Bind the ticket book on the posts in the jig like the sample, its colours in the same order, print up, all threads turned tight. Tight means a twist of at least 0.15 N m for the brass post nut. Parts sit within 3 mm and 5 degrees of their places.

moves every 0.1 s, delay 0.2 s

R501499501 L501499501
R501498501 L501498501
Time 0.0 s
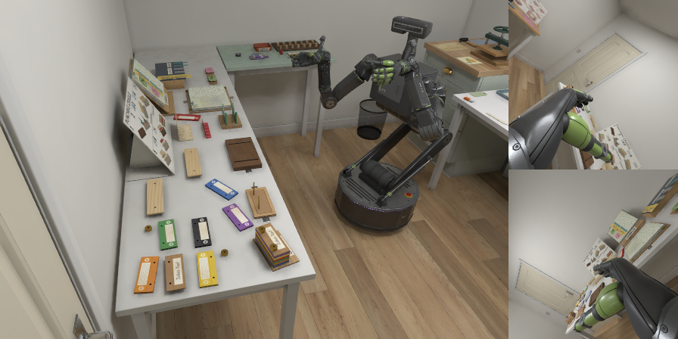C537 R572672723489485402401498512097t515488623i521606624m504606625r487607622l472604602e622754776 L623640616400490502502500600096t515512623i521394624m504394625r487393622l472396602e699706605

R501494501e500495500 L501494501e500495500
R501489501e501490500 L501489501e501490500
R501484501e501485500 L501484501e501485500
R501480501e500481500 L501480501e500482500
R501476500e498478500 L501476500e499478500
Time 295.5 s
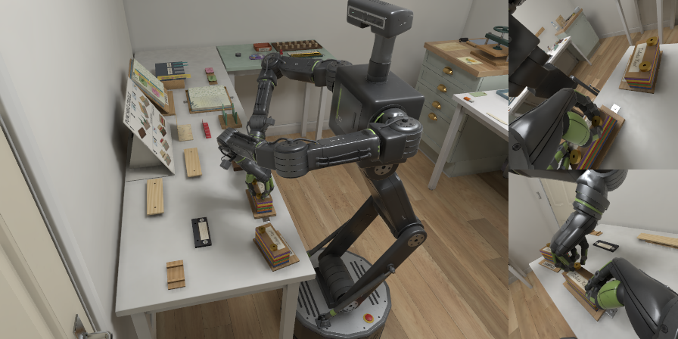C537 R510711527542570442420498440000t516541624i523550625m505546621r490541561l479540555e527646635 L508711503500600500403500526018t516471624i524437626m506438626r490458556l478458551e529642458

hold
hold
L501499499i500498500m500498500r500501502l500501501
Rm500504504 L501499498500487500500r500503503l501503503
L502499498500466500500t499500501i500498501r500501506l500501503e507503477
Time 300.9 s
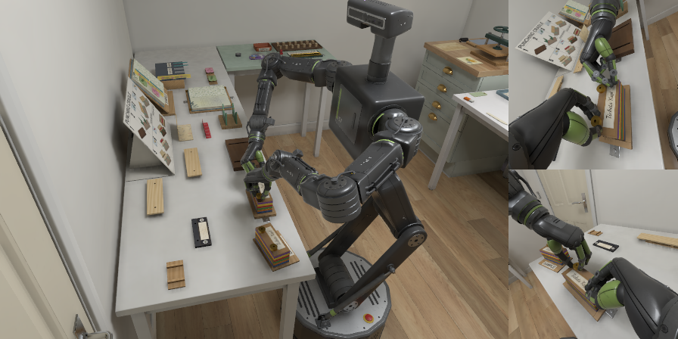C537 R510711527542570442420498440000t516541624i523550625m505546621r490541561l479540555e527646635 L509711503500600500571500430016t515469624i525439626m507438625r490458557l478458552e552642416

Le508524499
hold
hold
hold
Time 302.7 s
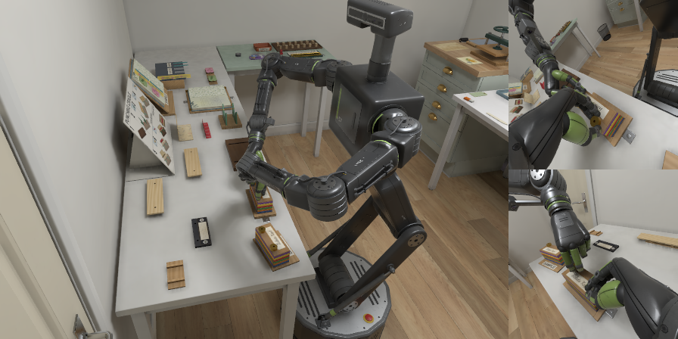C537 R510711527542570442420498440000t516541624i523550625m505546621r490541561l479540555e527646635 L509712502499600500471500404015t514468624i524440625m506437626r490457556l478459551e547646422

L500498498500551499500e475499541
L499498499499551499500t502493498i499504499m500508497
L499498500499550499500t501495499i499502500m500507498
L499499500500549499500m500506497e485494538
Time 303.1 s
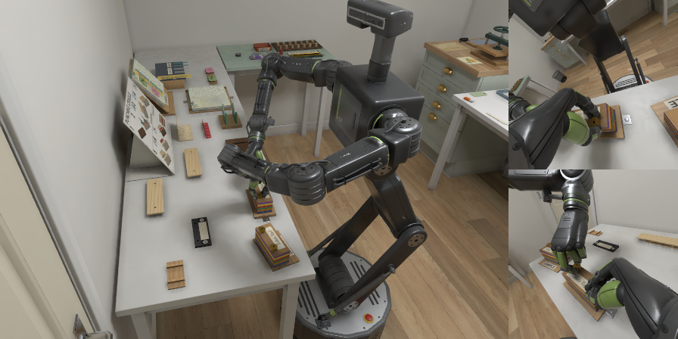C537 R510711527542570442420498440000t516541624i523550625m505546621r490541561l479540555e527646635 L509712501500600500409500458015t515469624i524441625m507437626r490457556l478459551e534647443

L499499500500549500500m500505498
L499498500500536500500t499497499i500501499m500502499
L500499500500516500500t499500500i500500499m500499501
Lt499502500i500498500m500497500
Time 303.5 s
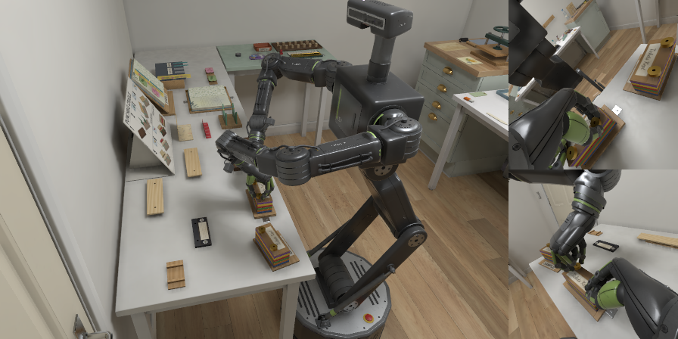C537 R510711527542570442420498440000t516541624i523550625m505546621r490541561l479540555e527646635 L508711502500600500402500519016t517470625i523441625m507438625r490457556l478459551e530645454

Lt499504500i500496500m500495500
Li500496500
Lt500502500i500495500r500501502l500501501
Lt499500500r500502503l500501504
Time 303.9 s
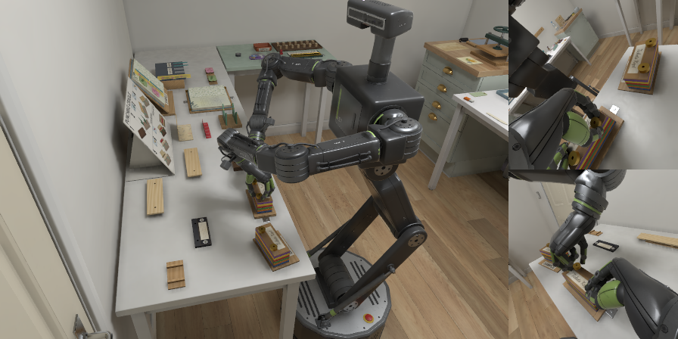C537 R510711527542570442420498440000t516541624i523550625m505546621r490541561l479540555e527646635 L508711502500600500403500526022t516473625i523437625m507433626r490457556l478459551e529645457

L500499500r500503504l500501503
L500499501500499500500r500501506l501501505
L501499501500483500500m500501499r500501505l501500503
L502500500500462500500r500500504l500500503e507505478
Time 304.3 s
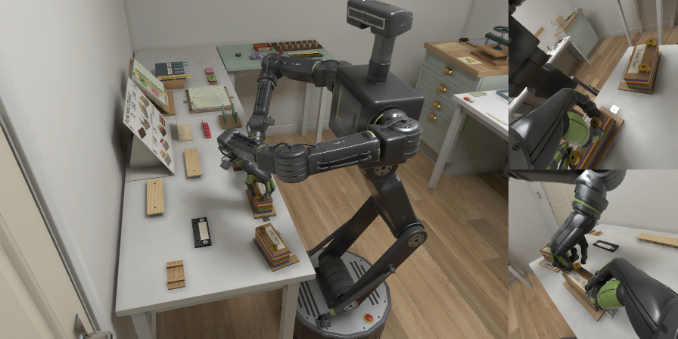C537 R510711527542570442420498440000t516541624i523550625m505546621r490541561l479540555e527646635 L508711502500600500403500526026t515474625i523433625m507432626r490460560l478460554e529645457

L502500498500449500500l500500502
L502500498500445501500i500499500r500500502e517503457
L502500498500444501500
L502499499500445501500l501500501
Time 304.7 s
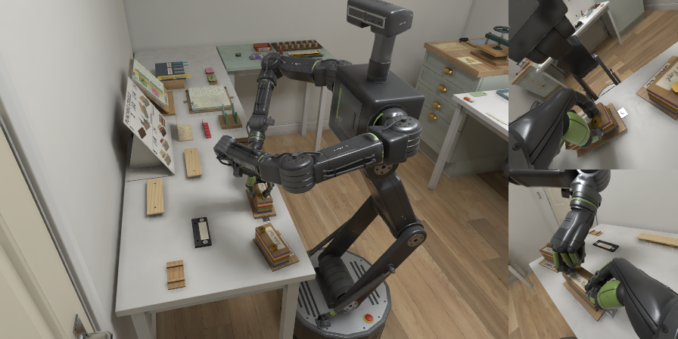C537 R510711527542570442420498440000t516541624i523550625m505545621r490541561l479540555e527646635 L508711502500600499405500469025t515473625i523433625m507433625r490460565l478460558e532646448

L502499500500444500500e528498456
L502500501500444501500
L502500501500450501500l500501501e524489469
L502500501500458501500e517480478
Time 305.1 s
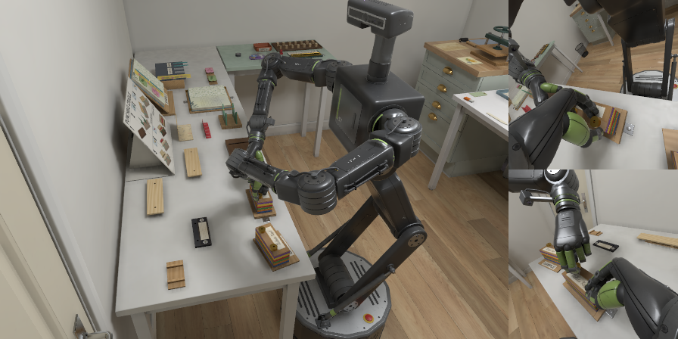C537 R510711527542570442420498440000t516541624i523550625m505545621r490541561l479540555e527646635 L509711502500600498460499408026t515473625i523432625m507433625r490460566l479460559e542647429

L500500501500463501500
L500500501500466501500
L500500501500469501500e503479496
L501500501500471501500
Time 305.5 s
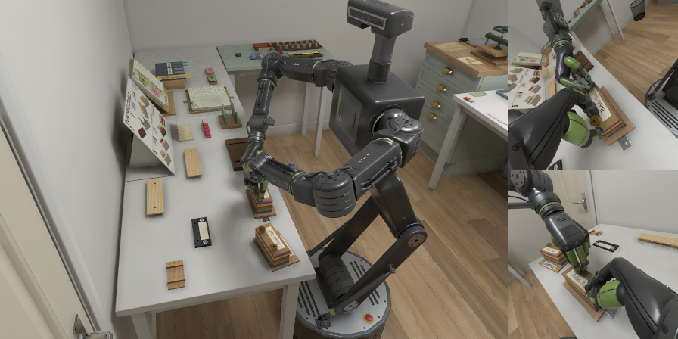C537 R510711527542570442420498440000t516541624i523550625m505546621r490541561l479540555e527646635 L509712502500600499520499402026t515473625i523432625m507433625r490460566l479461560e549640419

L501499501500472500500
L500499500500470500500
L499499500500464501500
L499499500500460502500
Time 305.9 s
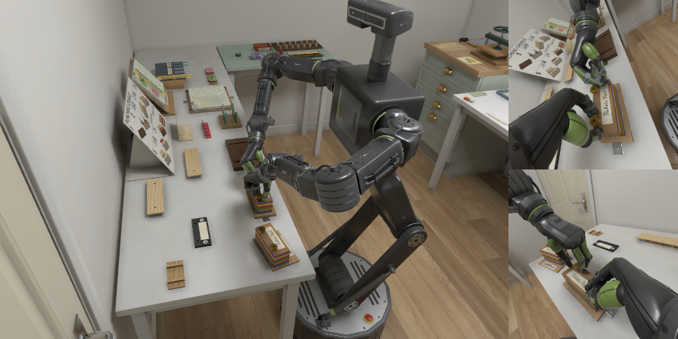C537 R510711527542570442420498440000t516541624i523550625m505545621r490541561l479540555e527646635 L510711502501600499558499419026t515474625i523432625m507433625r490460566l479461560e550635417

L498499501501454502500
L498498501500448502500e480526526
L499498501500445501500
L499499502500445501500e472522544
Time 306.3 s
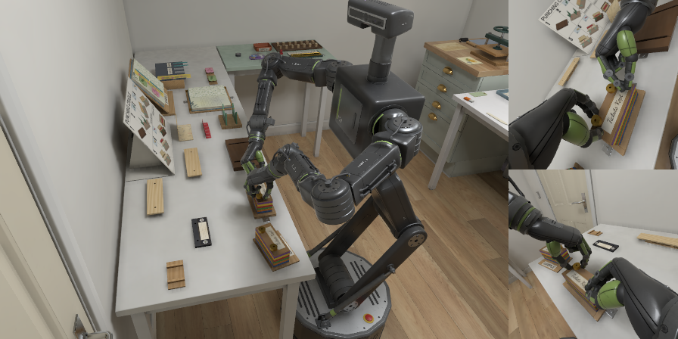C537 R510711527542570443420498440000t516541624i523550625m505545621r490541561l479540555e527646635 L509712503501600500595499468026t515474625i523432625m507433625r490460566l479461560e549646419

L500500501499460501500
L501499500499482500500
hold
hold
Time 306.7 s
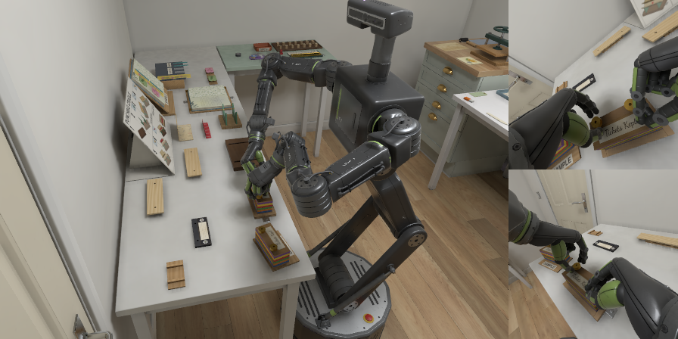C537 R510711527542570442420498440000t516541624i523550625m505546621r490541561l479540555e527646635 L509711503500600500595500533026t515474625i523432625m507433625r490460566l479461560e540654434

L501500501499501500500t500497500i500501500m500502500
L500500501t500494500i500504500m500505500
hold
L500499500500504500500t500498500i500504500m500505500
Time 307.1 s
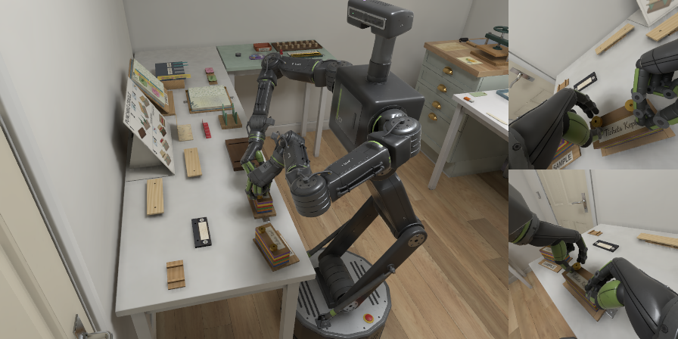C537 R510711527542570442420498440000t516541624i523550625m505545621r490541561l479540555e527646635 L509711503500600500594500534024t515472625i523433625m507434625r490460566l479461560e539655435

L500500499500521500500t500500499i500504500m499500500
L501500499500539499500i500504500e518482467
L502500499500547499500i500504501m500499500
L502500499500550499500t500496500i500501500m500502500e524476465
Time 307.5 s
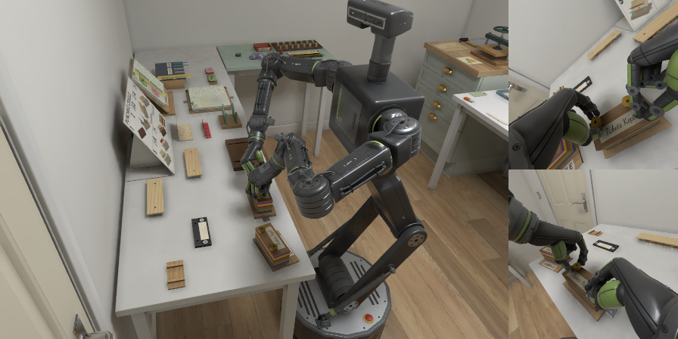C537 R510711527542570442420498440000t516541624i523550625m505546621r490541561l479540555e527646635 L509711503500600499600500505019t515471624i523438625m506437625r490460566l479461560e543651429

L502500499500550499500t500492499i499503499m500504499r500500498l500499498
L502500500500549498500t501489497i499505497m500506498r500500497l501500497e512471484
L502500500501541499500t500489497i499507497r500500497l501499497e503466494
L502500500501532499500t500491497r500500497l501499497
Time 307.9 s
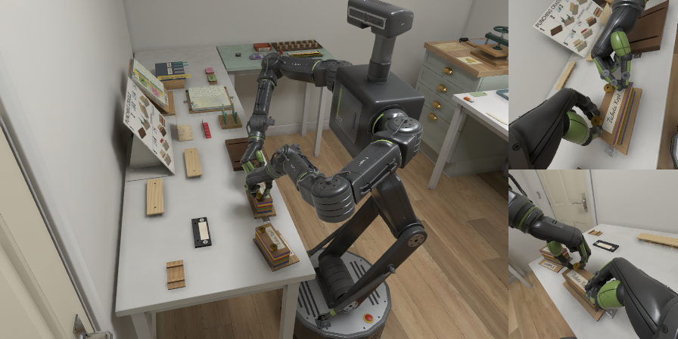C537 R510711527542570442420498440000t516541624i523550625m505545621r490541561l479540555e527646635 L509711503500600498583499444016t515469624i523437626m506438625r490460565l478461559e549644419

L502500500501527499500r500500497
L502500500501525499500r500500497l500500498
L502499500500525499500r500500497l500500498e497497503
L503499500500525499500
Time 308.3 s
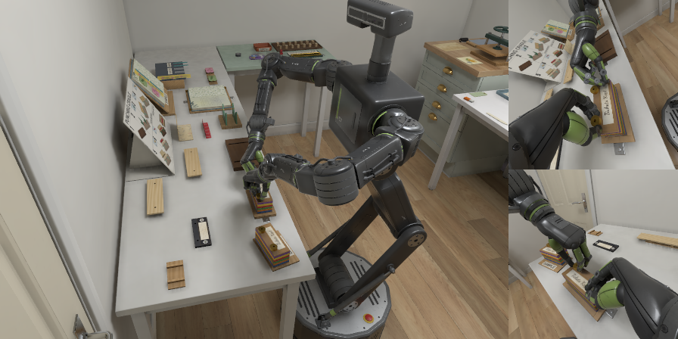C537 R510711527542570442420498440000t516541624i523550625m505545621r490541561l479540555e527646635 L509711502500600499549500413015t515468624i524438625m506438625r490460561l479460555e549631419

L503499500501526498500r500499497l500499498
L503499500501527498500
L503498500500534499500
L502498500500542499500m500506497r499499499l500499498
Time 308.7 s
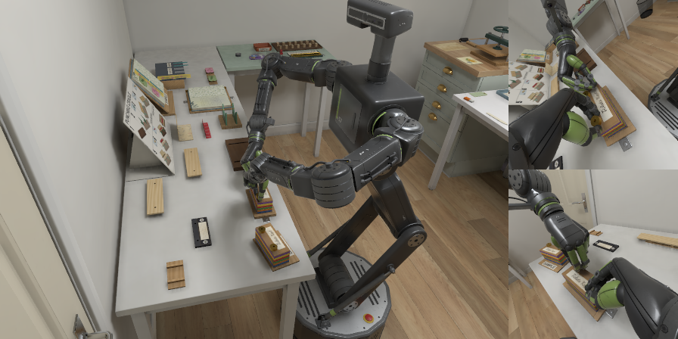C537 R510711527542570442420498440000t516541624i523550625m505545621r490541561l479540555e527646635 L509711502500600500514500401016t515468624i524438625m506437625r490459558l479459553e548634420

L502498500500547498500
L502498500501550498500e476509533
L501498500501550499500t502491498i499505499r500498499
L501497500500550499500
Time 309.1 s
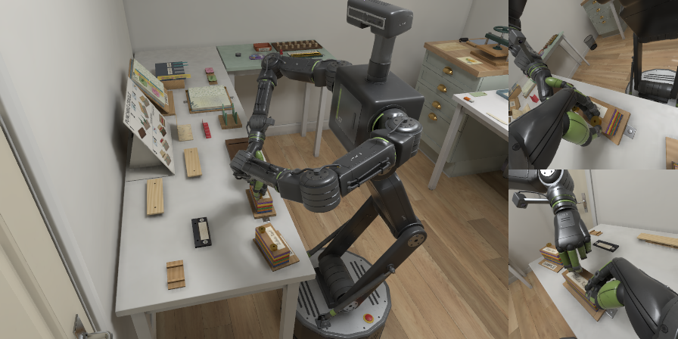C537 R510711527542570442420498440000t516541624i523550625m505545621r490541561l479540555e527646635 L508712502500600500446500416016t514469624i524439625m506438625r490458557l478458551e540643430

L500497500500550499500t502492498i500503499m500504498e478499544
L500498500500551499500m500504499
L500498499499551500500t501490497
L500499500499549500500i499504499e490494533
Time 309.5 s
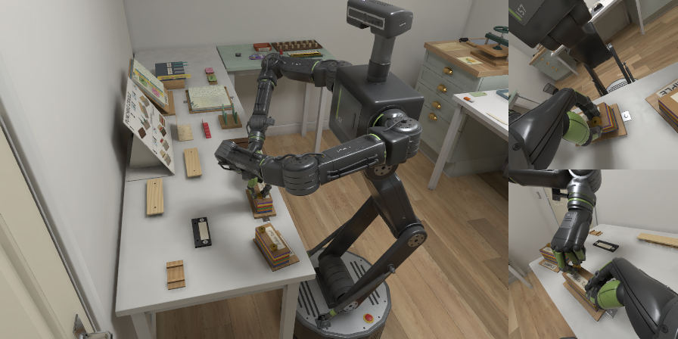C537 R510711527542570442420498440000t516541624i523550625m505545621r490541561l479540555e527646635 L508711502500600500403500476016t516469624i524438625m506438625r490457556l478458550e532644448

L500498500500535500500t500496499i499501500m500502499
L500498499500516500500t499501500i500499500m500500499
Lt499503500i500498500m500497500
Lt499504500i500496500m500496500
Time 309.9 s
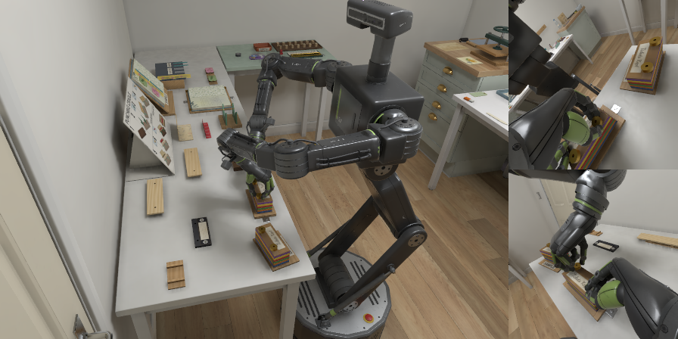C537 R510711527542570442420498440000t516541624i523550625m505546621r490541561l479540555e527646635 L508711502500600500403500525017t517469624i524438625m506438625r490457556l478458550e529642457

hold
Lr500501502l500501501
L501500500i500499500r500502504l500501503
Lt499500500i500499500r500503505l501502506
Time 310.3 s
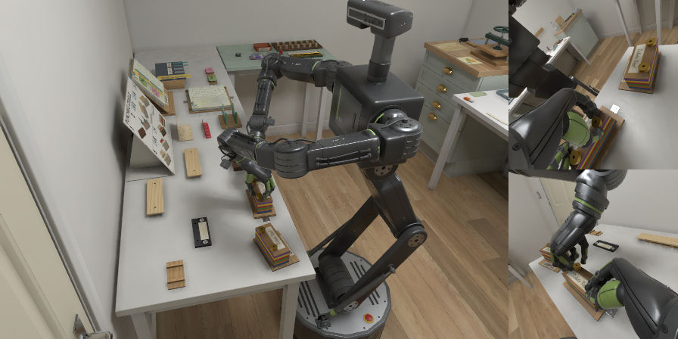C537 R510711527542570442420498440000t516541624i523550625m505546621r490541561l479540555e527646635 L508711502500600500404500526025t516473624i524434625m506434625r490457556l478458551e529642458

L501500500500499500500r500501506l500501504
L501500499500485500500m500499500
L501500499500465500500r500500504l500500502e507504478
L501500498500453500500r500500502
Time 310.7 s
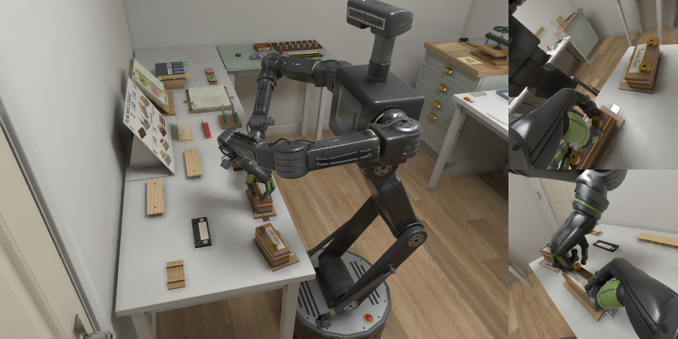C537 R510711527542570442420498440000t516541624i523550625m505546621r490541561l479540555e527646635 L508711503500600500403500524026t515474624i524433625m506433625r490459562l478460556e529642458

L502500499500450501500r500500502e514503462
L503500499500450501500r500500501l501500502
L502499499500450501500e521498457
L502500500501450500500
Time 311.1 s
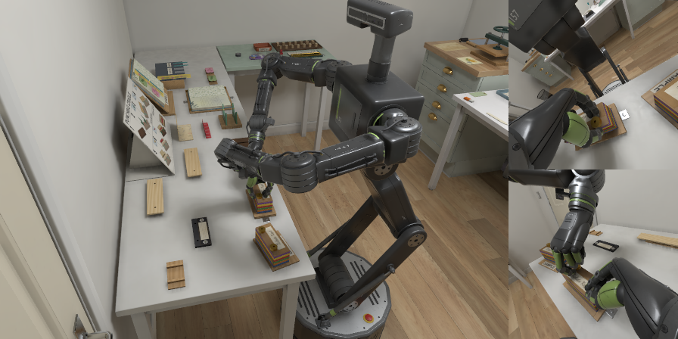C537 R510711527542570442420498440000t516541624i523550625m505545621r490541561l479540555e527646635 L509712502500600499410499457026t515474624i524433625m506432625r490459565l478460558e532644446

L502499500500450500500l500501501
L502499500500450501500e525489465
L501500501500451501500
L501500502500458501500e514475482
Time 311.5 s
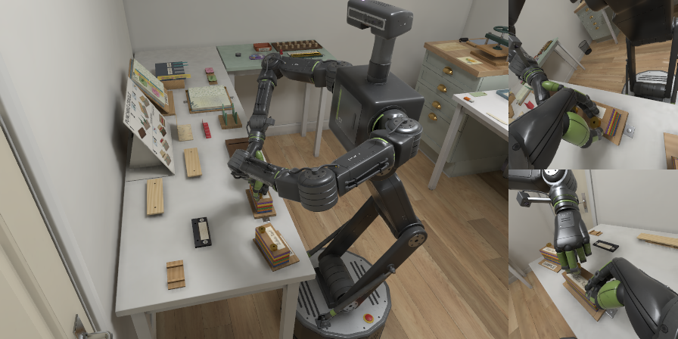C537 R510711527542570442420498440000t516541624i523550625m505545621r490541561l479540555e527646635 L509712502500600499464499407026t515474624i524433625m506432625r490460566l479461559e542644428

L501500501500467501500
L500500500500474501500e502474499
L500500501500476500500
L500500501500476500500e501488500
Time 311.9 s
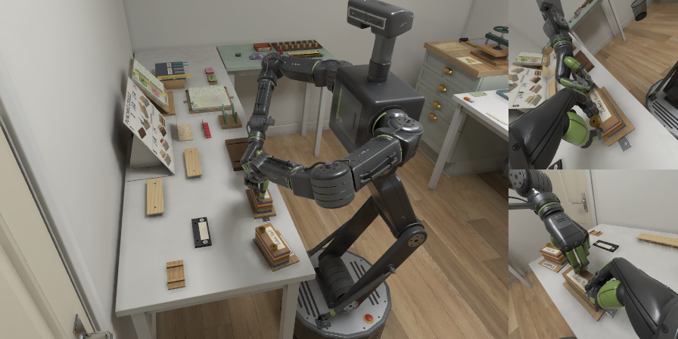C537 R510711527542570442420498440000t516541624i523550625m505545621r490541561l479540555e527646635 L509712502500600499520499402026t515474624i524433625m506432625r490460566l478461560e548634420

L500500500500475500500e505504494
L499500499500474501500
L499499500500473501500
L499499500500469501500i500499500
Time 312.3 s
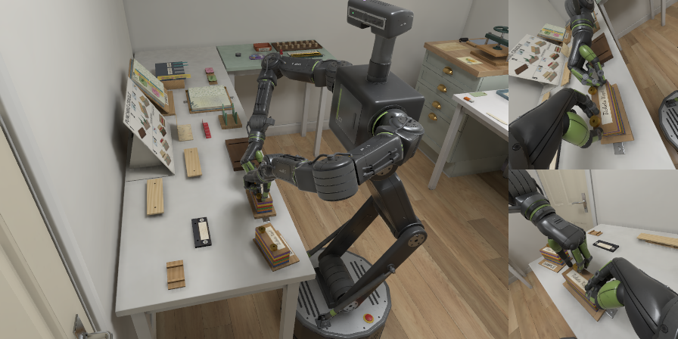C537 R510711527542570442420498440000t516541624i523550625m505545621r490541561l479540555e527646635 L510712502501600500552499415026t515474624i524433625m506432625r490460566l478461560e549629420

L498499501500461501500
L498499501500454501500
Rt500503498 L499499501500451501500
L499499501500450501500e477523532
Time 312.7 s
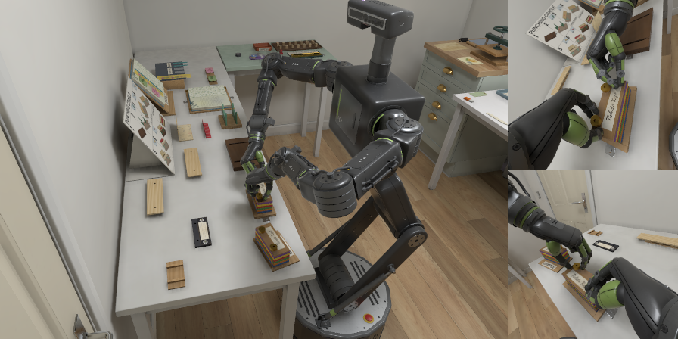C537 R510711527542570443420498440000t516541624i523550625m505545621r490541561l479540555e527646635 L510712503501600500587499451026t515474624i524433625m506432625r490460566l478461560e549639418

L500499501500449501500
L500499501499457501500e479517536
Rt500504499 L501499501499476500500
L501499501499493500500
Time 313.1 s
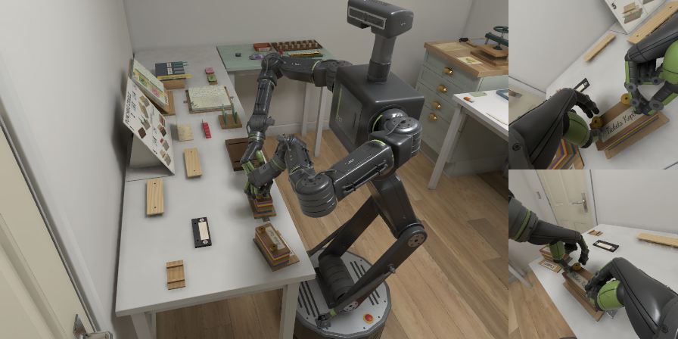C537 R510711527542570442420498440000t516540623i523550625m505545621r490541561l479540555e527646635 L509711503500600501598500522026t515474624i524433625m506432625r490460566l478461560e541650430

hold
L501500499
hold
Lt500497500i500503500m500503500
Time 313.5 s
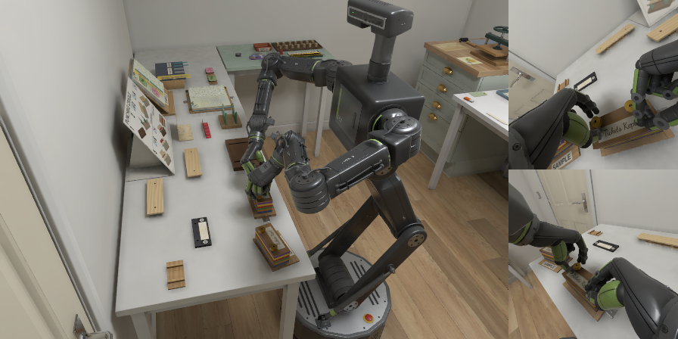C537 R510711527542570442420498440000t516541623i523550625m505545621r490541561l479540555e527646635 L509711503500600500594500534026t515474624i524433625m506432625r490460566l478461560e539653436

Lt500495500i500504500m500505500
L500500500i500505500
Lt500496500i500505500m500505500
L500499500500502500500t500501500i500505500m500505500
L500499500500517500500t500498500i500501500m500501500
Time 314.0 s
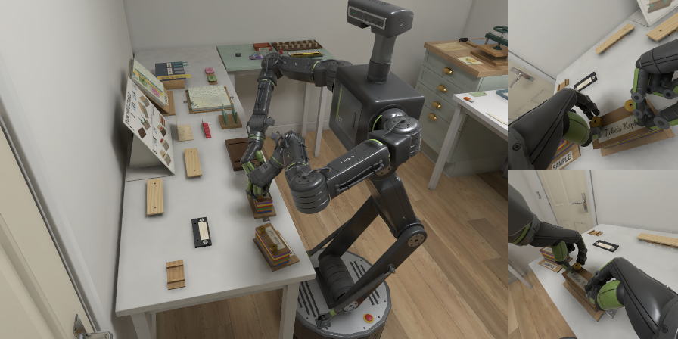C537 R510711527542570442420498440000t516541623i523550625m505545621r490541561l479540555e527646635 L509711503500600500594500534019t515470625i524436625m506436625r490460566l478461560e539652436

L500500500500536499500t501493498i499501499m500501499r500500499l500500499e516485470
L501501499500547499500t501487497i499502499m500503498r500500497l501500497e522479464
L501500499500550499500t500487496i499504498m500504497
L501499499500550499500i499505498m500504498r500500497l501499497e521474472
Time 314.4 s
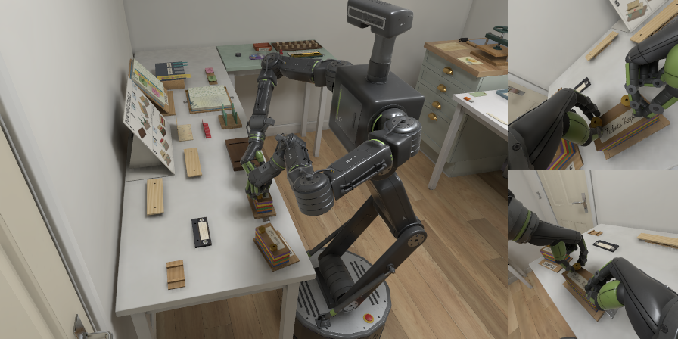C537 R510711527542570442420498440000t516541623i523550625m505545621r490541561l479540555e527646635 L509712503501600499600500509018t515471625i524439625m506438626r490460566l478461560e542649430

L501500499500550499500t498490497r500500497l501499497
L501500499501541499500e505466494
L501500499501530500500m500505498r500500497l500500498
L501500500500524500500e495472507
